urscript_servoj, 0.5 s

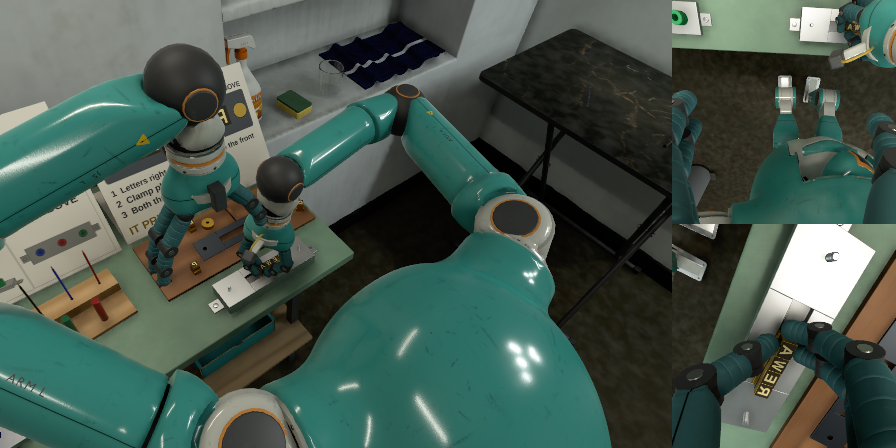R joints 112 46 -72 122 85 -86 71, 400 2 805, 7 11 -99, 86 49 12, 6, tips 0 -13 145, 12 6 145, -12 14 147. L joints 139 68 -56 122 -49 106 5, 329 123 1051, 0 0 -100, 0 -100 0, 126, tips 0 75 145, 12 -74 147, -12 -74 147. Torso joints 336. Base. Camera -25 274 1540, 44 -47 -76, -64 -76 10
servoj([1.9617, 0.8012, -1.2507, 2.1215, 1.4794, -1.4926, 1.2374]) # right
rq_move(243) # right
set_thumb([0.000, -0.013, 0.145]) # right
set_index([0.012, 0.006, 0.145]) # right
set_middle([-0.012, 0.014, 0.147]) # right
servoj([2.4316, 1.1905, -0.9822, 2.1310, -0.8616, 1.8519, 0.0935]) # left
rq_move(0) # left
set_thumb([0.000, 0.075, 0.145]) # left
set_index([0.012, -0.074, 0.147]) # left
set_middle([-0.012, -0.074, 0.147]) # left
set_torso([0.336])
set_base([0.000, 0.000, 0.0000])

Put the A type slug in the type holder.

servoj([1.9837, 0.8005, -1.2308, 2.1108, 1.5133, -1.5073, 1.2061]) # right
rq_move(231) # right
set_thumb([0.000, -0.017, 0.146]) # right
set_index([0.012, 0.009, 0.145]) # right
set_middle([-0.012, 0.014, 0.146]) # right
servoj([2.4236, 1.2345, -0.9626, 2.1509, -0.8418, 1.8640, 0.0783]) # left
set_base([0.000, 0.000, 0.0002])
